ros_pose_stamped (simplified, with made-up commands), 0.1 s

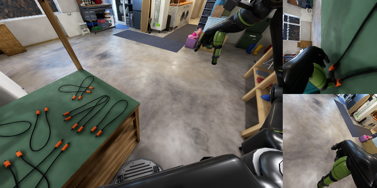R 425 -359 310, 0 0 -100, 100 0 0, 72, tips 15 -12 123, 15 106 124, 6 44 74, -10 40 67, -21 39 59. L 478 762 7, -3 54 -84, -100 5 6, 13, tips 17 -27 107, 18 -67 108, 6 -43 74, -10 -40 66, -21 -39 60. Base. Camera 99 -15 494, 66 -14 -74, -21 -98 0
right_pose: {position: {x: 0.4253, y: -0.3588, z: 0.3096}, orientation: {x: -0.707, y: -0.707, z: 0.001, w: 0.001}}
right_gripper: {position: 0.0719}
right_thumb: {thumb_x: 0.0151, thumb_y: -0.0123, thumb_z: 0.1230}
right_index: {index_x: 0.0153, index_y: 0.1055, index_z: 0.1238}
right_middle: {middle_x: 0.0060, middle_y: 0.0437, middle_z: 0.0743}
right_ring: {ring_x: -0.0100, ring_y: 0.0400, ring_z: 0.0666}
right_little: {little_x: -0.0211, little_y: 0.0394, little_z: 0.0595}
left_pose: {position: {x: 0.4781, y: 0.7617, z: 0.0071}, orientation: {x: -0.655, y: 0.701, z: 0.215, w: 0.182}}
left_gripper: {position: 0.0132}
left_thumb: {thumb_x: 0.0174, thumb_y: -0.0272, thumb_z: 0.1067}
left_index: {index_x: 0.0176, index_y: -0.0672, index_z: 0.1079}
left_middle: {middle_x: 0.0061, middle_y: -0.0435, middle_z: 0.0744}
left_ring: {ring_x: -0.0100, ring_y: -0.0401, ring_z: 0.0662}
left_little: {little_x: -0.0214, little_y: -0.0395, little_z: 0.0596}
base: {forward: 0.0000, left: 0.0000, turn_left: 0.000}

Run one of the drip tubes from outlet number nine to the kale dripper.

right_pose: {position: {x: 0.4254, y: -0.3588, z: 0.3096}, orientation: {x: -0.707, y: -0.707, z: 0.000, w: 0.001}}
right_gripper: {position: 0.0716}
right_thumb: {thumb_x: 0.0149, thumb_y: -0.0120, thumb_z: 0.1231}
right_index: {index_x: 0.0156, index_y: 0.1056, index_z: 0.1242}
right_middle: {middle_x: 0.0060, middle_y: 0.0437, middle_z: 0.0742}
right_ring: {ring_x: -0.0101, ring_y: 0.0402, ring_z: 0.0668}
right_little: {little_x: -0.0216, little_y: 0.0393, little_z: 0.0594}
left_pose: {position: {x: 0.4824, y: 0.7615, z: 0.0037}, orientation: {x: -0.655, y: 0.701, z: 0.215, w: 0.182}}
left_gripper: {position: 0.0137}
left_thumb: {thumb_x: 0.0169, thumb_y: -0.0263, thumb_z: 0.1062}
left_index: {index_x: 0.0175, index_y: -0.0673, index_z: 0.1080}
left_middle: {middle_x: 0.0061, middle_y: -0.0435, middle_z: 0.0745}
left_ring: {ring_x: -0.0100, ring_y: -0.0401, ring_z: 0.0654}
left_little: {little_x: -0.0210, little_y: -0.0397, little_z: 0.0597}
base: {forward: 0.0002, left: -0.0001, turn_left: -0.001}
